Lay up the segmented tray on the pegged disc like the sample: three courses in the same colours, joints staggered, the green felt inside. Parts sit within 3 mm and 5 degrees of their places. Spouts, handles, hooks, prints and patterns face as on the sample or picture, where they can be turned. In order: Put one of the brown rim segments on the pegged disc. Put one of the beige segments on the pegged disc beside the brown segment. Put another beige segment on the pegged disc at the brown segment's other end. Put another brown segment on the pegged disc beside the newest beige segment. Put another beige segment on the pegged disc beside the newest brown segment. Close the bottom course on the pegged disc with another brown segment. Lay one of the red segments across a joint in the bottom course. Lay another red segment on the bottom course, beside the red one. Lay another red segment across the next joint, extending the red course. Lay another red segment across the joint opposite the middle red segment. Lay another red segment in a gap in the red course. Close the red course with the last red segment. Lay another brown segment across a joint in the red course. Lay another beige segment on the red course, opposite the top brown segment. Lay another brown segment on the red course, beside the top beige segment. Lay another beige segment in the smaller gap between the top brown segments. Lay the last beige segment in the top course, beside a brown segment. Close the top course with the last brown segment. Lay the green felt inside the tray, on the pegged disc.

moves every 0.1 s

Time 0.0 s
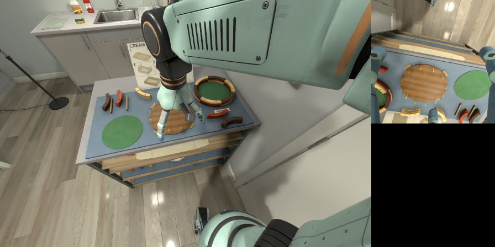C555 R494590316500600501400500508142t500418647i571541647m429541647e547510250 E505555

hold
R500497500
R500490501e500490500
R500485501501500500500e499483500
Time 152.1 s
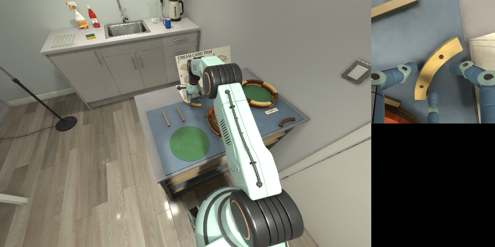C553 R512662420500600500541500591055t500465647i531518647m469518646e529569342 E478553

R500511500501500499500t500502500i497498499m503498500
R500505499t500501500i499499500m500501500
R500502498500500500500m501500500
Ri501500500
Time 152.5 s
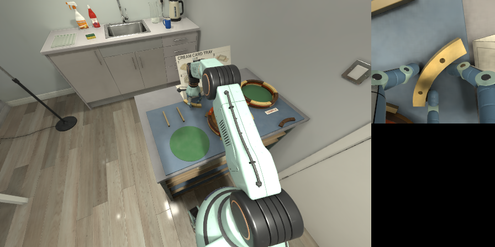C553 R513666420500600500541500591048t500468647i527516647m472516646e528570342 E478553

hold
hold
Rt500505500i496498500m508495500
hold
Rt500505500i496498500m504497500
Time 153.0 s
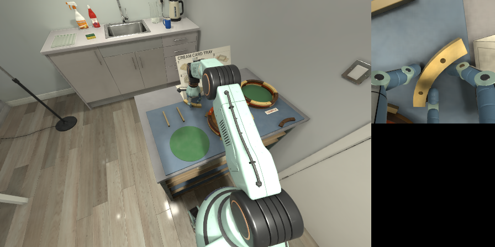C553 R513666420500600500541500591040t500471647i525514647m477513647e528570342 E478553

Rt500505500i496498500m503498500
Rt500505500i496498500
Rt500501500i498499500m501500500
Rt500501499i498498499m503498499
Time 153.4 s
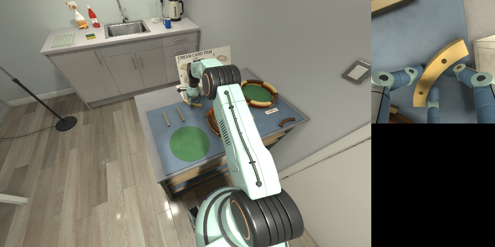C553 R513666420500600500541500591034t500475647i522514647m479513647e528570342 E478553

hold
R500497500t500504499i497498499m504497499
R500491500
R503483498500504500500m502498499
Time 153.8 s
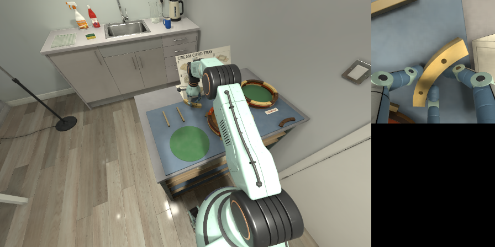C553 R513664420500600500541500591031t500475647i520513646m482512646e528569342 E478553

R509474495500513500500
R518473492500524500500
R526478488500535500500
R531486486499542500500
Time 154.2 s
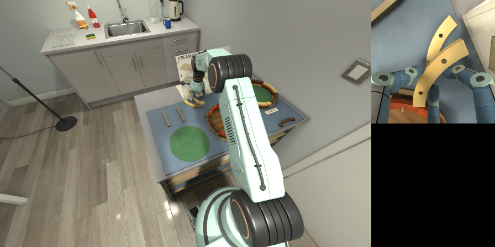C553 R520654417500600501569499572030t500475647i520513646m482512646e532558338 E478553

R533492485499544500500
R533496485500545499500
R533498485500545499500
R533500485499545500500
